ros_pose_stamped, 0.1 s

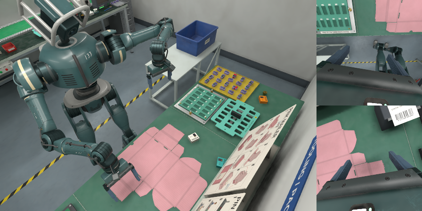R 640 -64 906, 49 9 -87, 19 -98 1, 110. L 307 340 1060, 0 0 -100, 0 -100 0, 110. Base. Camera 991 -72 1755, -58 33 -74, 55 84 -6
right_pose: {position: {x: 0.6403, y: -0.0638, z: 0.9055}, orientation: {x: -0.961, y: -0.093, z: -0.259, w: 0.021}}
right_gripper: {position: 0.1100}
left_pose: {position: {x: 0.3068, y: 0.3396, z: 1.0595}, orientation: {x: -1.000, y: 0.000, z: 0.000, w: 0.000}}
left_gripper: {position: 0.1100}
base: {forward: 0.0000, left: 0.0000, turn_left: 0.000}

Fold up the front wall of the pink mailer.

right_gripper: {position: 0.0700}
left_pose: {position: {x: 0.3255, y: 0.3370, z: 1.0465}, orientation: {x: -1.000, y: -0.013, z: -0.010, w: 0.001}}
left_gripper: {position: 0.0700}
base: {forward: 0.0001, left: 0.0001, turn_left: 0.000}
